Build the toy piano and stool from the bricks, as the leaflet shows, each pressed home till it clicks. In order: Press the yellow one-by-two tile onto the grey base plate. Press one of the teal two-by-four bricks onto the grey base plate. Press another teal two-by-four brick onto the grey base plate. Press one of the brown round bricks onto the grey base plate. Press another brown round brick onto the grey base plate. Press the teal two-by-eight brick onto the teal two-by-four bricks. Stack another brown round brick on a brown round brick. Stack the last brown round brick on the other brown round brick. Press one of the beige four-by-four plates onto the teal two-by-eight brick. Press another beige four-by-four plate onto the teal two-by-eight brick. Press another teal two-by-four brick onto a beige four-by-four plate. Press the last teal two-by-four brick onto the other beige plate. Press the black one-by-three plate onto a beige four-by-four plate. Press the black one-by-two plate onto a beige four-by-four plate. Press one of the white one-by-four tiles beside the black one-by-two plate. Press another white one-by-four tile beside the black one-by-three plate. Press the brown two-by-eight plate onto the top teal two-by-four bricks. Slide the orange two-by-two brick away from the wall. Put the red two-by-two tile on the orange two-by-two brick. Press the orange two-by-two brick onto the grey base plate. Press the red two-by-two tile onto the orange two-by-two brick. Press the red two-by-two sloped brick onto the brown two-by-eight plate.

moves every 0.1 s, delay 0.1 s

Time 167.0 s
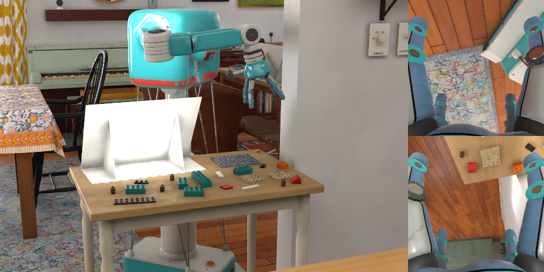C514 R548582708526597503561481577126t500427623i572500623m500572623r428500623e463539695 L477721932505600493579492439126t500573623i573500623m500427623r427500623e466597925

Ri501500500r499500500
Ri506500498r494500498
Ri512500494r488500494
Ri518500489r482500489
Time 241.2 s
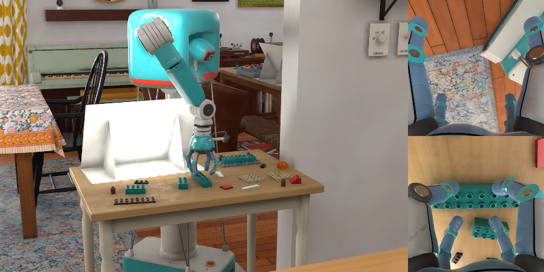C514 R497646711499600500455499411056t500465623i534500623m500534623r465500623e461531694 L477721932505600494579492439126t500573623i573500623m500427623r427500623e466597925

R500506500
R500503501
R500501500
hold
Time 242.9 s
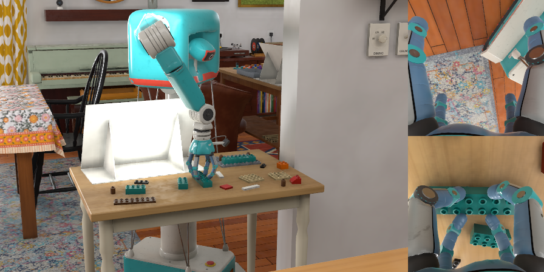C514 R497649711500600500455500411039t500474622i527500622m500527622r474500622e462534695 L477721932505600494579492439126t500573623i573500623m500427623r427500623e466597925

R500496500i467500481m500468482r532500481
R500492500t500521489m500468481r533500480
R500489501
R500484501
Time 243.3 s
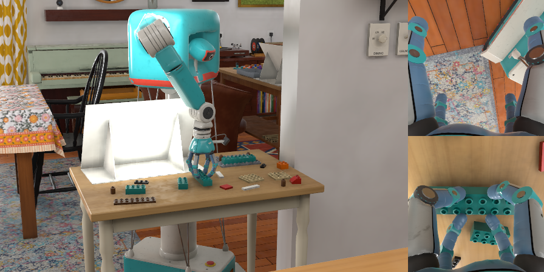C514 R497647711500600500455500411039t500474622i527500622m500527622r474500622e461533694 L477721932505600494579492439126t500573623i573500623m500427623r427500623e466597925

R500482500
R500488500
R500495500
hold
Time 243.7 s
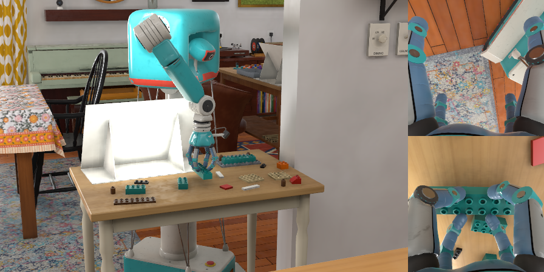C514 R497641711500600500455500411039t500474622i527500622m500527622r474500622e459529694 L477721932505600494579492439126t500573623i573500623m500427623r427500623e466597925

hold
R505494509500507500500
R511490517500515500500
R514491522500518500500e513501501
R514494523500518500500
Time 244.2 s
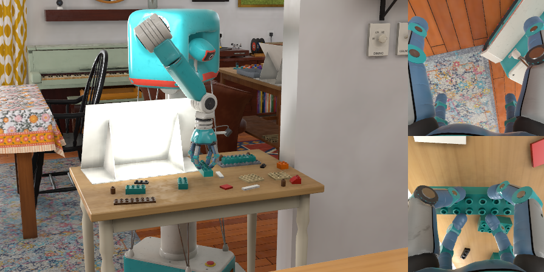C514 R500639714500600500446500416039t500474622i527500622m500527622r474500622e459529694 L477721932505600494579492439126t500573623i573500623m500427623r427500623e466597925

R514496523500518500500
R514496522500518500500
R514497523500518500500
R514497523500518500500
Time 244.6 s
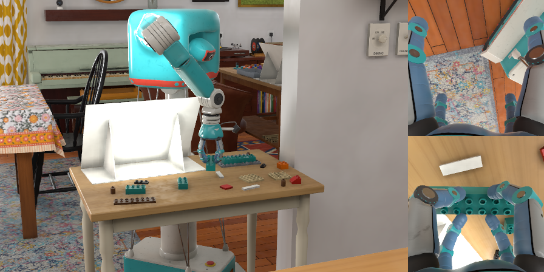C514 R506638724500600500425500433039t500474622i527500622m500527622r474500622e466531695 L477721932505600494579492439126t500573623i573500623m500427623r427500623e466597925

R514497523500518500500
R514497522500518500500
R514498522500518500500
R514498523500518500500e519510507
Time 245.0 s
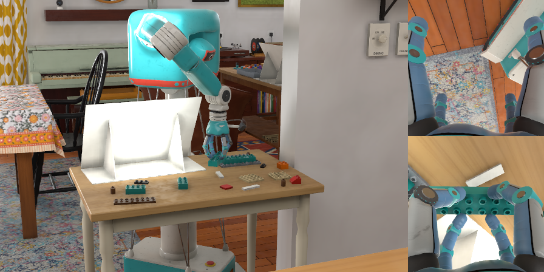C514 R512637733500600500410500456039t500474622i527500622m500527622r474500622e472536697 L477721932505600494579492439126t500573623i573500623m500427623r427500623e466597925

R514498523500519500500e520509508
R514498522499519500500
R514499522500518500500
R514499522500518500500
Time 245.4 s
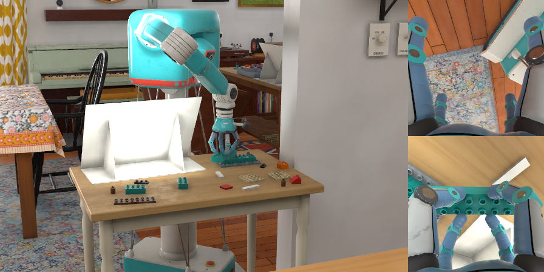C514 R518636743499600500402499482039t500474622i527500622m500527622r474500622e480540700 L477721932505600494579492439126t500573623i573500623m500427623r427500623e466597925

R513499522500518500500
R514500523500518499500
R514500523500518499500
R514501522500518500500
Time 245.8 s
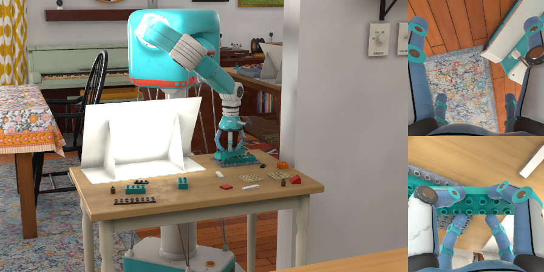C514 R524637753500600501400500509039t500474622i527500622m500527622r474500622e487545704 L477721932505600494579492439126t500573623i573500623m500427623r427500623e466597925

R513501522500518500500
R513502522500518500500
R511504519500515500500e515511514
R509506514500511500500
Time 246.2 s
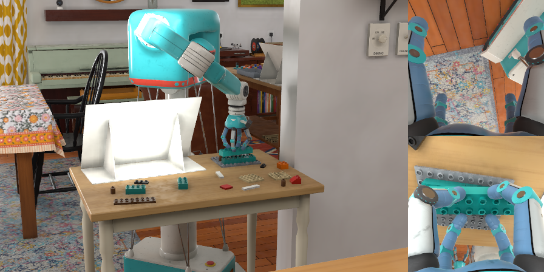C514 R530638762499600501406499535039t500474622i527500622m500527622r474500622e493552709 L477721932505600494579492439126t500573623i573500623m500427623r427500623e466597925

R505504507
R501500502500502499500
hold
R499499500500500500500
